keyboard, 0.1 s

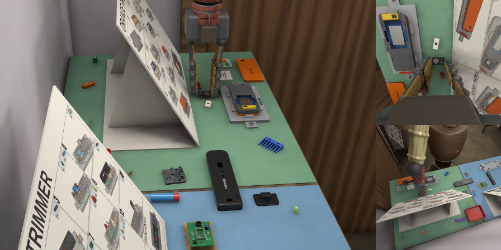R 51 591 1112, 0 100 0, -99 0 -10, 31. Base. Camera 1418, 1 53 85, 100 -2 0

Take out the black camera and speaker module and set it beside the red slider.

> f1 z10
